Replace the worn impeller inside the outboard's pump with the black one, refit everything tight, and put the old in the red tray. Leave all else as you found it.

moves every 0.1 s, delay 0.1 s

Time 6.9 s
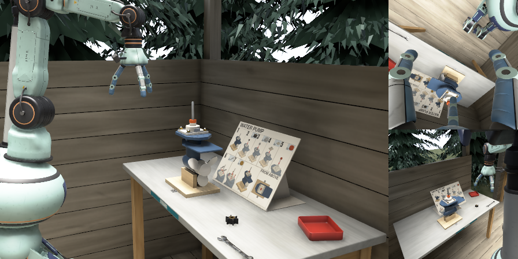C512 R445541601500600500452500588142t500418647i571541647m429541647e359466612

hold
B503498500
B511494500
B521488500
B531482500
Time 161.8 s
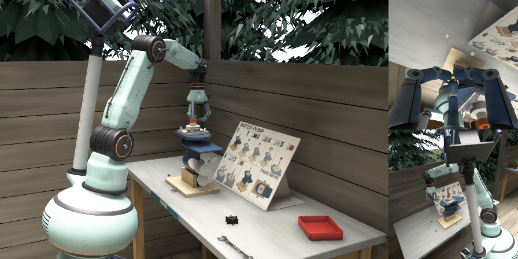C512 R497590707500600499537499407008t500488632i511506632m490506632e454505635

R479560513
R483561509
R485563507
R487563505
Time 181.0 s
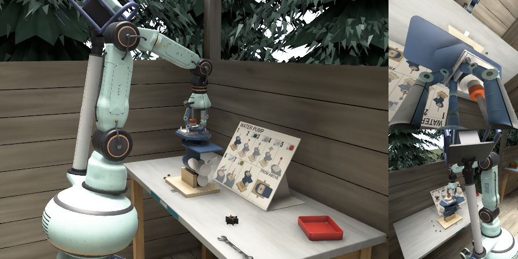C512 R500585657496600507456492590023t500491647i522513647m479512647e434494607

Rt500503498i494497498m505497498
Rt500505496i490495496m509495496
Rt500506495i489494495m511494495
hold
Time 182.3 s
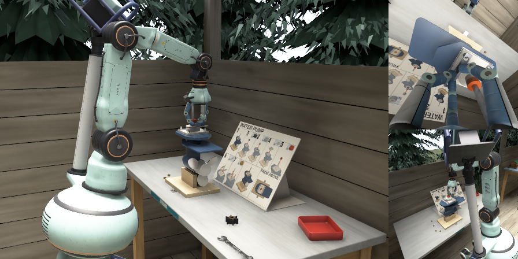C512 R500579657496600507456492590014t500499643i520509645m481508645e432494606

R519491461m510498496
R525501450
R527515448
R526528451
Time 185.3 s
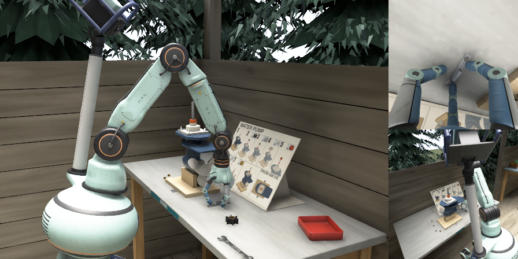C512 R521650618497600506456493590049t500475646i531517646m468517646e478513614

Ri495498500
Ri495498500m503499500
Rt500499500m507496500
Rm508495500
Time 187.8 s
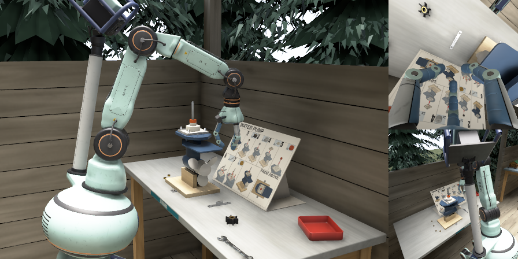C512 R530591623497600506459493591037t500474647i523513646m477513647e450498612

R494438523498518500500
R489443527497525500500
R484446531496531500500
R480452535496535499500
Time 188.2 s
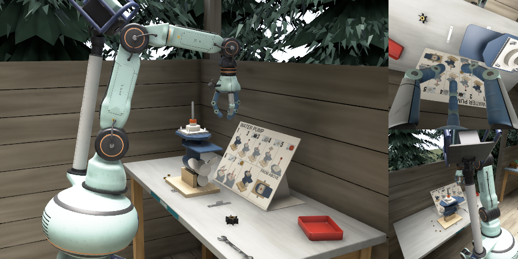C512 R527563632499600503484497599037t500474647i523513646m477513647e443496612

R476459538496536498500
R471468541497535498500
R466476544498533498500
R462487547499522498500
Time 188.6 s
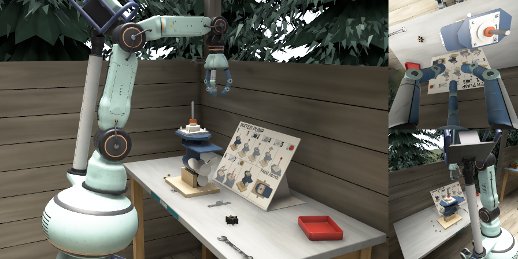C512 R517545648502600496536503593037t500474647i523513646m477513647e439495611

R460499549500511499500
R460514547500505501500
R462528543
R469542535
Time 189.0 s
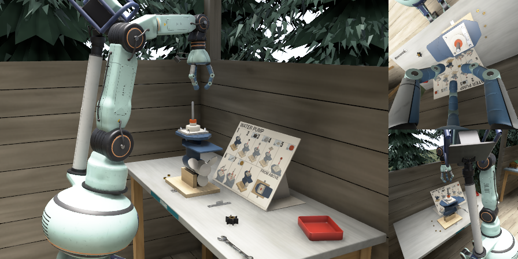C512 R499544668504600493556504583037t500474647i523513646m477513647e438495610

R476553527
R486557516
R494556507
R499543501
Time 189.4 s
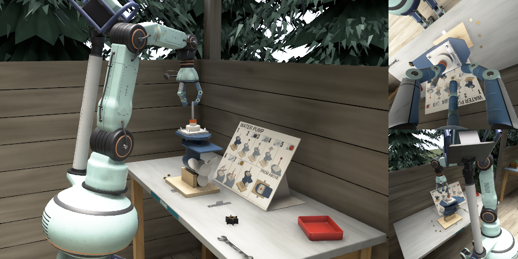C512 R489567680503600493556504583037t500474647i523513646m477513647e440495612

R501529498
R501515499
R500505500
hold
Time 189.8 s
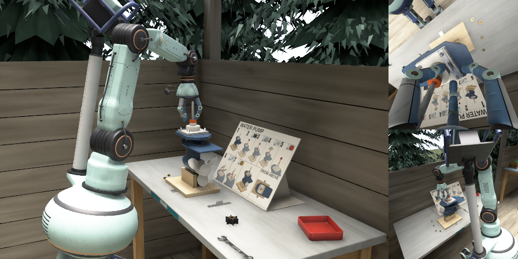C512 R489578679502600493556504583037t500474647i523513646m477513647e440496613

R500500500
hold
hold
R500508500500499499500
R500516500
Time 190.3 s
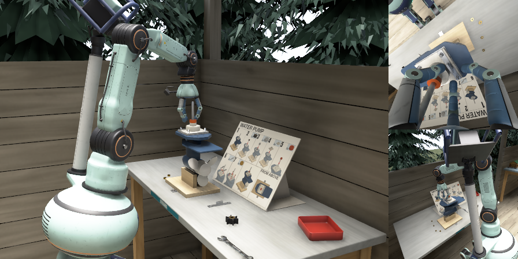C512 R489580679503600494556503583037t500474647i523513646m477513647e440496613

R499517500
R500514500
R500508499
hold
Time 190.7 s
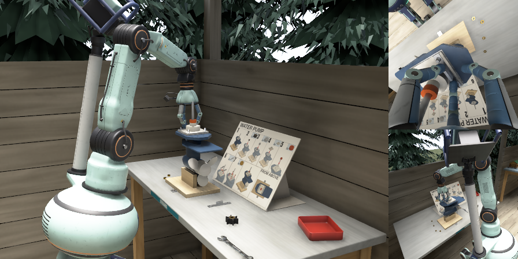C512 R489585679503600494556503583037t500474647i523513646m477513646e441496614

hold
Rm499499500
Rt500505500i496498500m504497500
hold
Rt500505500i496498500
Rt500500499i496498500m499500500
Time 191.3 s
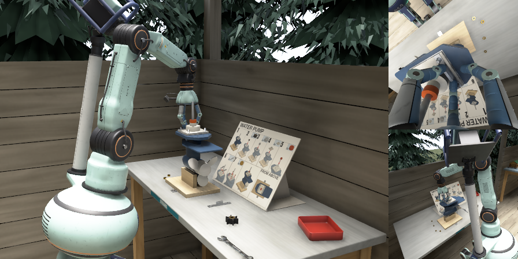C512 R489585679503600494556503583032t500476647i520512646m479512647e441496614

Rt500500499i496498500
Ri496498500
Ri496497500
Rt500500501i496497500
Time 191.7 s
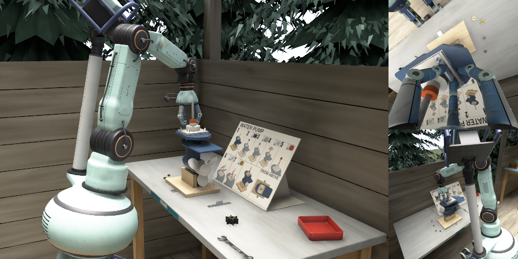C512 R489585679503600494556503583029t500476646i516510646m479512646e441496614

Ri496497500
Ri496498500
Ri496498500
Ri496498500
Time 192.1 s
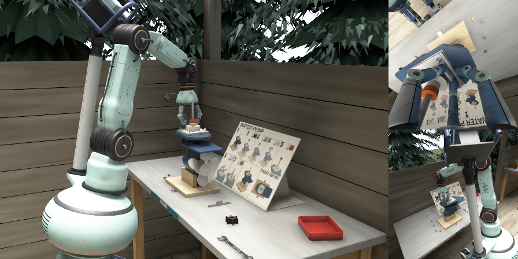C512 R489585679503600494556503583025t500476647i511506647m478513647e441496614

Ri496497500
Ri495497500
Ri495497500
Rt500504499i497498498m504498499
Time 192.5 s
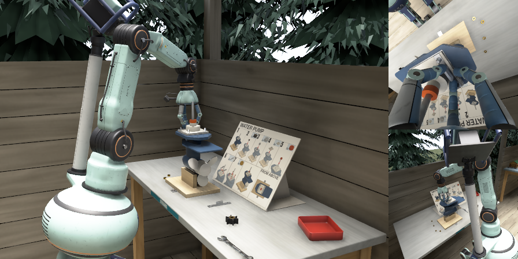C512 R489585679503600494556504583022t500476647i507504647m478513647e441496614

Rt500508497i494497495m508495497
Rt500510496i492496493m511493495
hold
Rt500509497i496498498m510492496
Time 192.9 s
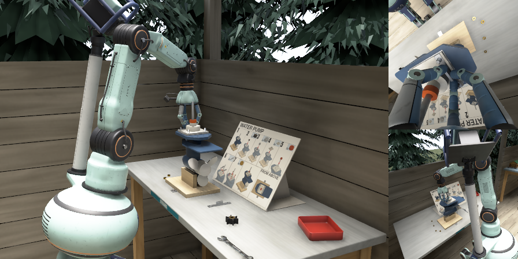C512 R489585679503600494556504583014t500478646i500500643m481513646e441496614

Ri498498499
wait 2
R500495501i497499498m509491495
R500489501
R500486500
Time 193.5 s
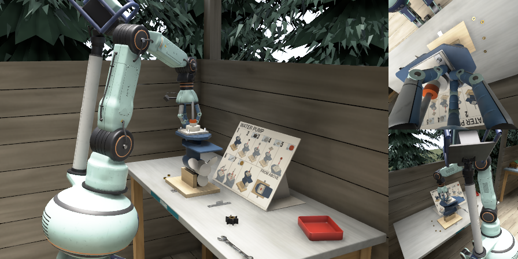C512 R489583679503600494556503583014t500478647i500500642m481512646e441496613

R500486502t500508497i498499499m508491496
R499485512t500506498i501501501m505492497
R498487524
R501497539
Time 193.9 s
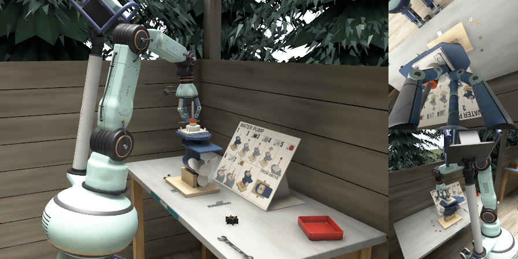C512 R488577683503600494556503583014t500478647i500500643m481512646e441496614

R506510550t500507497i499500499
R512525552t500508497i498498498m506491496
R516537547i497498498m507491496
R519547539t500509496i497498498m508490495
